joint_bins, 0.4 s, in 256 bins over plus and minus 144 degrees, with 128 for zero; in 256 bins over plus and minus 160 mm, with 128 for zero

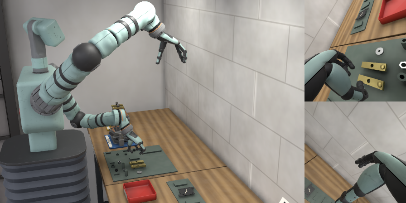R joints 130 79 -96 89 -106 95 -172, 484 -284 1464, 0 0 -100, 100 0 0, 81, tips 13 -10 103, 18 89 104, 3 90 105. L joints 20 18 -40 107 44 -88 40, 397 36 944, -1 3 -100, -80 59 2, 20, tips 14 -17 90, 14 -62 91, 5 -36 62. Torso joints 405. Base. Camera 85 -1639 1756, 22 93 -30, 97 -24 -3

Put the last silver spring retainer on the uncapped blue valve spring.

128 128 128 128 128 128 128 255 128 128 128 128 128 128 128 128 128 132 121 119 118 117 133 141 62 128 128 128 128 128 128 128 128 128 129 128 128 128
